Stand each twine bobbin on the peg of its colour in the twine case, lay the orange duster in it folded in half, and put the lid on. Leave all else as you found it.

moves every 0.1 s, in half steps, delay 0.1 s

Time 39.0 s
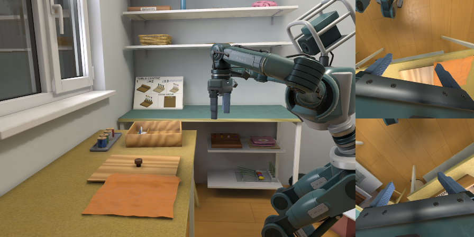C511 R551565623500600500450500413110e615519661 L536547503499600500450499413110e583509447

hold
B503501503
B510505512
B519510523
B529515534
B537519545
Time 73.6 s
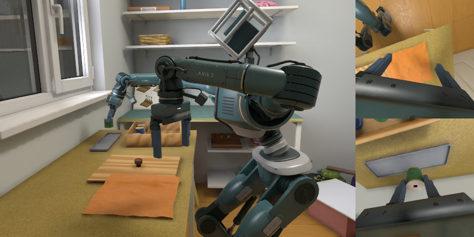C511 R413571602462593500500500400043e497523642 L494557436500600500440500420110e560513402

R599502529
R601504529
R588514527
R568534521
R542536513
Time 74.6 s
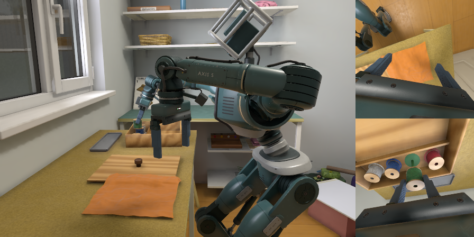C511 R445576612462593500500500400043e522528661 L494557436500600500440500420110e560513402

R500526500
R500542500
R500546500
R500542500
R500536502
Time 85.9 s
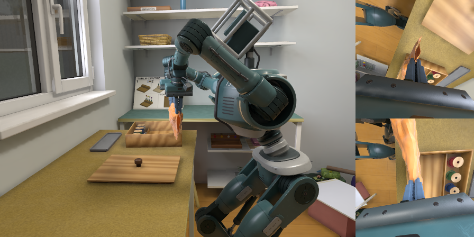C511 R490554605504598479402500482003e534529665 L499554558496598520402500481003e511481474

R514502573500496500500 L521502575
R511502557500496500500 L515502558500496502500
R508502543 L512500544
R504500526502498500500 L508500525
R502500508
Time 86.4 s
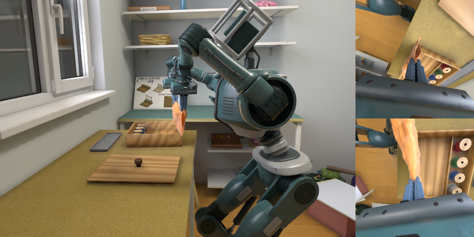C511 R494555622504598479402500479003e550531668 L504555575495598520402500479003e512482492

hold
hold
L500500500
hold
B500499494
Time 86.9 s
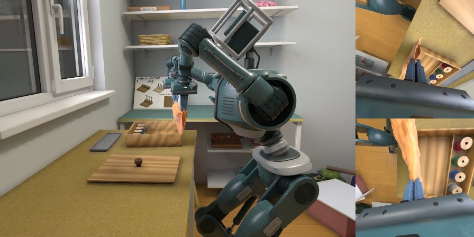C511 R494555622505598480402500479003e550531668 L504555576495598520402500479003e512482492

B499495479
B499491462
B500489450
B500488446
B500489450
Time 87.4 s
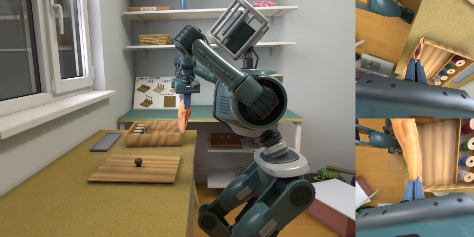C511 R505555635502598480400500491003e563531673 L509555588498598520400500491003e508482502

B499492463
B500496483
hold
hold
hold
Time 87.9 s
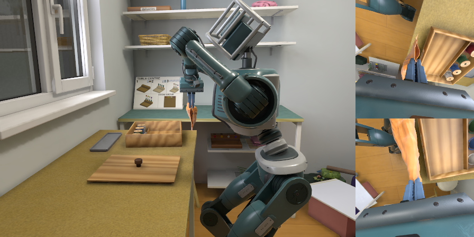C511 R514555644500598479400500500003e579531677 L513555596500598521400500500003e504482514

hold
hold
hold
hold
hold
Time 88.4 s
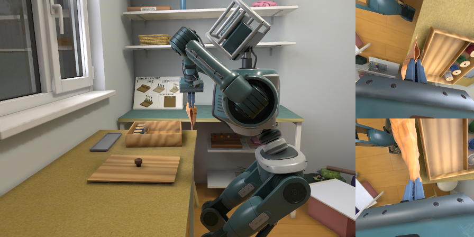C511 R513555644500598479400500499003e578531677 L513555596500598521400500500003e504482513

hold
hold
hold
hold
hold
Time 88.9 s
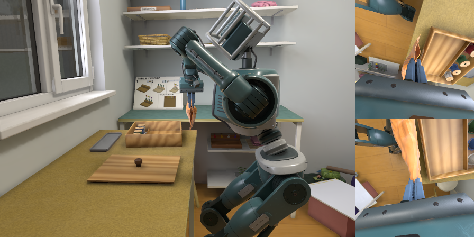C511 R514555644500598479400500499003e578531677 L513555596500598521400500500003e504482513

hold
hold
hold
hold
hold
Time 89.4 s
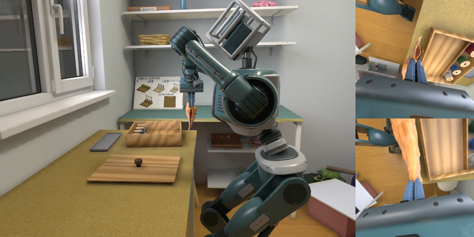C511 R514555644500598479400500499003e578531677 L513555596500598521400500500003e504482513

hold
hold
hold
hold
R492532497 L492532497
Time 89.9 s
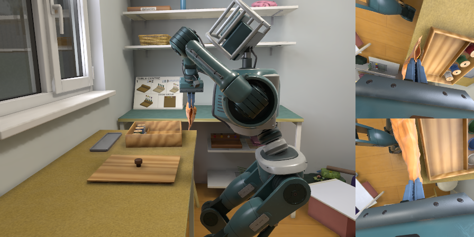C511 R514555644500598479400500499003e578531677 L513555596500598521400500500003e504482513

R480562494 L481564493
R464570494 L464572494
R449562495 L450564497e478530506
R439556497 L439556497
R434548500 L433548498
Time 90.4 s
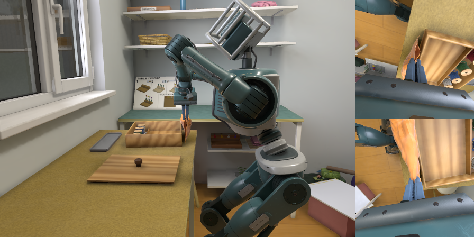C511 R504570643501598480400501499003e575531677 L504570595500598521400500500003e499489515

R428538501 L427538499
R422530499 L422532499e478538499
R422528499 L420530499
R422530499 L423530500
R425532500 L425532500
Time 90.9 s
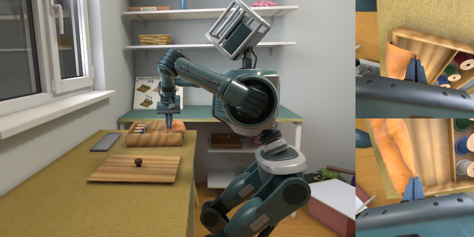C511 R484580643501598480400501500003e557532677 L484580595500598521400500500003e492500514

R428536501e436504486 L427536499e486542509
R438542500 L438544500499500503500
R449544499 L452548500
R462544500 L464542499
R476534500 L475534498e488544499
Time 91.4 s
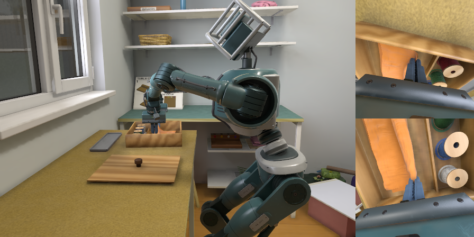C511 R467591643501598480400501499003e540535673 L467591595500598520400500500003e488513516

R488518499 L489520501
R496506500
L500498500
hold
hold
hold
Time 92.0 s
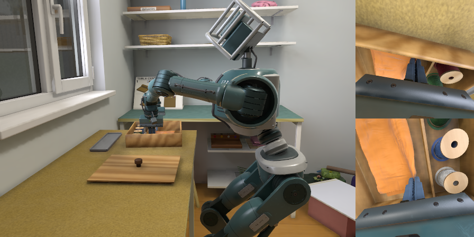C511 R465595643500598480400500499003e537536672 L465595595499598521400499500003e487519516

hold
R499498498
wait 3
R500500500498500501528 L500500500500500500527
hold
hold
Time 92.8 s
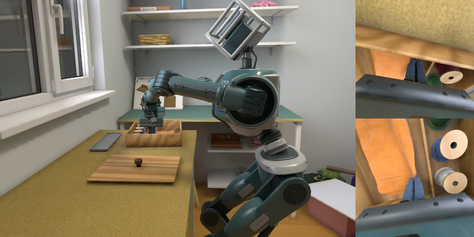C511 R465595643500598479400500499007e537536672 L465595595499598521400499500004e487519516

hold
hold
hold
R500482500 L500480500
R501450502 L498444501
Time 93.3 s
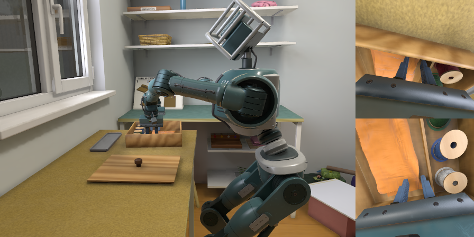C511 R465595643500598479400500500031e537536672 L465595595499598521400499500030e487519516

R501422497 L499414498
R501408493 L499398494e509446487
R499416474 L503406474e507442468
R498438444 L504426441e497448435
R497462418502500499500 L505454412e492454411
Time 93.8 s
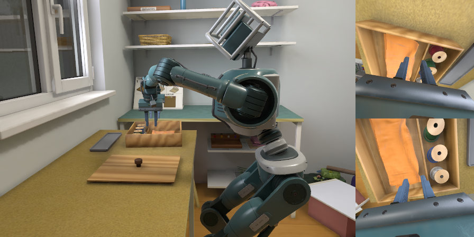C511 R465575640500598479400500500031e536532672 L465573593499598521400499500030e488507511

R496486405502504499500 L506476398e494464397
R496500401500506500500 L508492393499500498500e500474394
R494504401499506498500 L507496391e505480396
R496502401499506498500 L508496388e510486394
R496502401500506500500 L508496388e517492395
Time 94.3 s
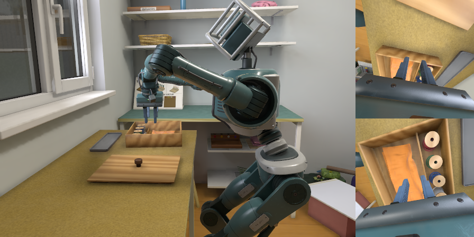C511 R463571615500598480400500503031e525530666 L467566566499598521400499500030e488497484

R496502401499506503500 L508496388e525496396
R495502403498506501500 L506496389e531500400
R497502402498506501500 L509494390e536504402
R497502402500506500500 L509494390e543510403
R494500401500506500500 L509496390e549516407
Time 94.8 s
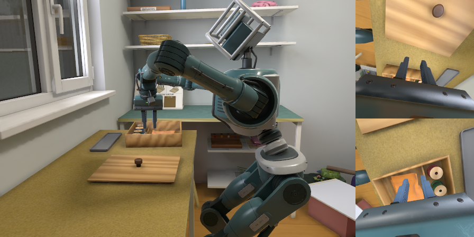C511 R462571588498598480400500509031e511529655 L469564535499598521400499500030e495496455

R495502403500506500500 L507496391e554522411
R497502402498506501500 L507494391e558526416
R495502403498508501500 L509494390e563530422
R495502403500506500500 L509494390e566536428
R496502401500506500500 L509494390e569538435
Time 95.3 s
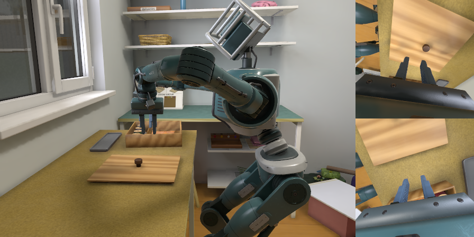C511 R460572561497598480401500515031e498527637 L472563505499598521400499500030e511503430

R496502401498506501500 L507494391
R495502403498506501500 L507494391
R495502403500506500500 L508494388
R497502402501506502500 L509494390
R497508402499506503500 L508494388
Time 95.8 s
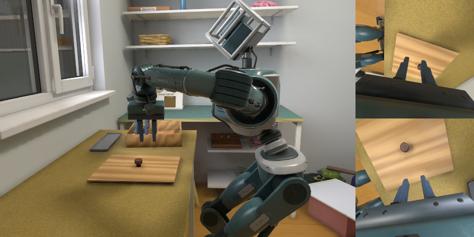C511 R459572531496598480402501522031e489525608 L474561472499598521400499500030e534519413

R495520408498506501500 L506494389497498499500
R495538427500506500500 L508494397
R498556457 L505494407499500498500
R500552480498500501500 L503494435
R499526494 L502498471
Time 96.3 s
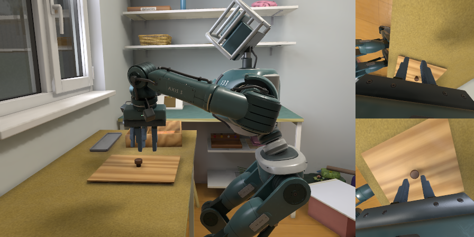C511 R458580512495598481403500526031e489529592 L476560447499598521400499500030e543528410

hold
hold
hold
R500500500
R500504500500500500522
R499524498
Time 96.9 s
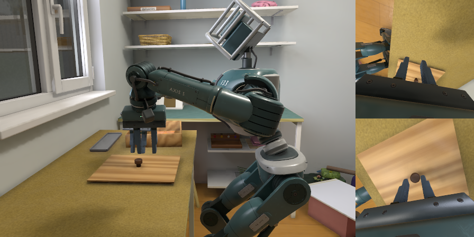C511 R458584511495598480403500525032e489531592 L476560443500598521400500500030e544528409

R500546496
R500548496
R501538497
R501522497
hold
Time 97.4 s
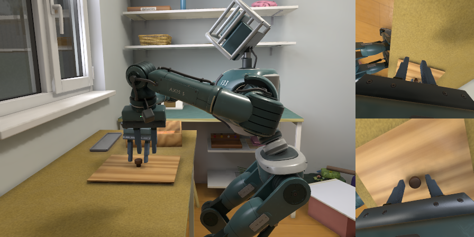C511 R458593510495598480403500525053e489536591 L476560443500598521400500500030e544528409

hold
hold
R498500501500500500460
R498500501500500500460
R500500500500500500460
R500500500500500500460
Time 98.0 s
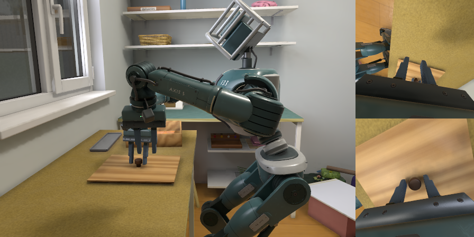C511 R458594510495598480403500525039e489536591 L476560443500598521400500500030e544528409

R500500500500500500465
hold
R500480500
R501446502
R501412502 L500498500
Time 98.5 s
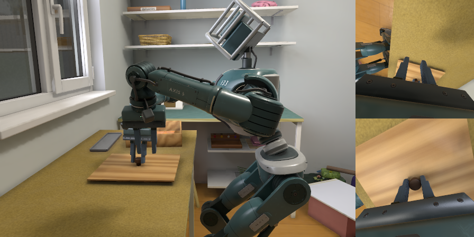C511 R458592510495598480403500525029e489536591 L476560443500598521400500500030e544528409

R502396504
R502406519500510500500
R502426547500524500500
R505454573499534498500 L500500500
R506480585499536498500
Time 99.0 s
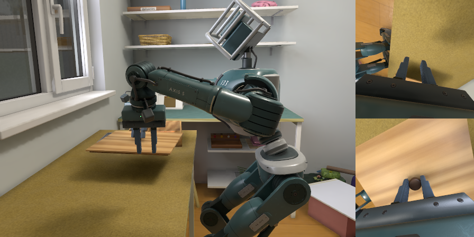C511 R458569518492598481407500537029e489523596 L476559443500598521400500500030e544528409

R506496590501536497500
R506500594501536497500
R506500594501536497500e519490584
R506500594501536497500
R506498594501536497500
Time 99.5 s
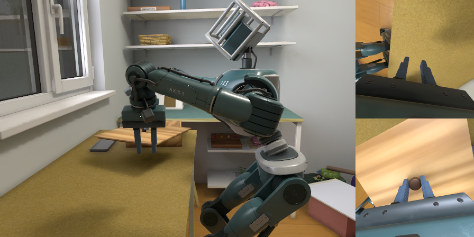C511 R460567543488598484426502567029e491521619 L476560443500598521400500500030e544529409

R506498594499536498500
R508498593499534498500
R508498593501536497500
R507498591501536497500
R506498594501536497500
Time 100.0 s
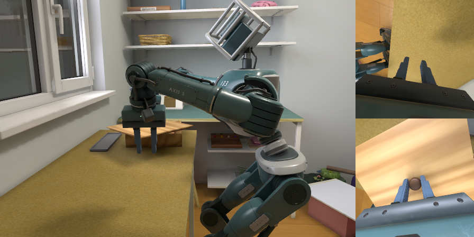C511 R463567571485598489457503590029e503521644 L476559443500598521400500500030e544529409

R508498593501536497500
R507498591499536498500
R507498591500536500500e553500553
R508498593501536497500e557498551
R507498591501534497500
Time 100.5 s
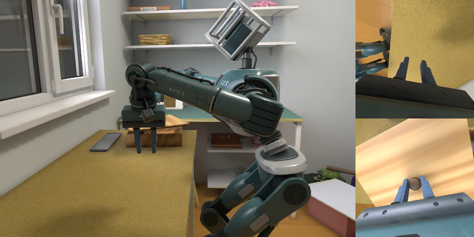C511 R464567594483598494487504599029e515522658 L476559443500598521400500500030e544528409

R507500591501536497500
R507504587500532500500
R507514576500522500500
R505516553500514500500
R502508523
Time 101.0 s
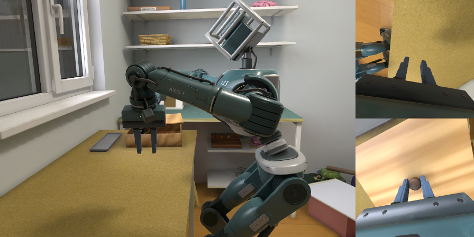C511 R467570618484599498515504599029e529525668 L476559443500598521400500500030e544529409

hold
hold
hold
hold
R501510502
R503524503500502500500
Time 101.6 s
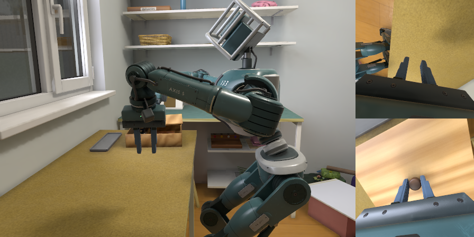C511 R467571619483599499516504599029e531525669 L476559443500598521400500500030e544528409

R503526501
R500522500
R493512508
R487504515
R491506509503500503500
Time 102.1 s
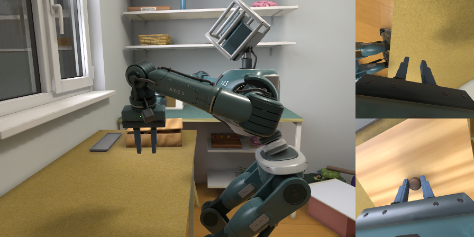C511 R466577620483599499517504599029e532528670 L476559443500598521400500500030e544528409

R498512501507500506500
R502518499507500506500
R504516498504500505500
R504510498
hold
